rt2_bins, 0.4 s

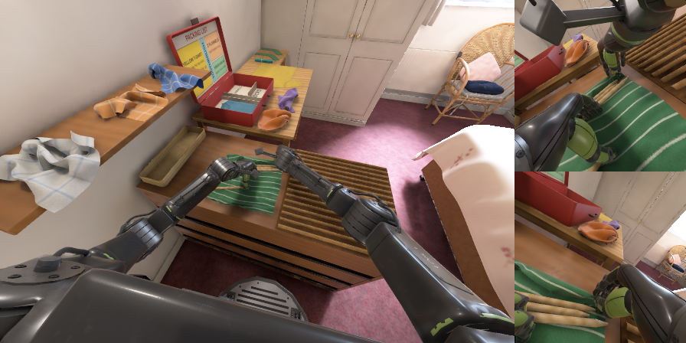R 664 44 722, 23 18 -96, 97 -10 22, 0, tips 15 45 122, 22 56 125, 4 54 124, -13 52 122, -28 53 110. L 547 139 708, 6 -18 -98, -99 11 -9, 71, tips 15 -2 124, 21 -88 126, 4 -88 125, -12 -88 121, -27 -91 109. Base. Head 12 50. Camera 98 17 1314, 63 13 -77, 21 -98 0

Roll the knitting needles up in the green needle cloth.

0 128 128 128 128 128 128 255 128 128 128 128 128 128 128 128 128 128 128 128 128 128 128 126 129 132 128 128 128 93 128 122 128 128 132 128 128 132 128 128 132 128 128 133 128 128 128 128 128 128
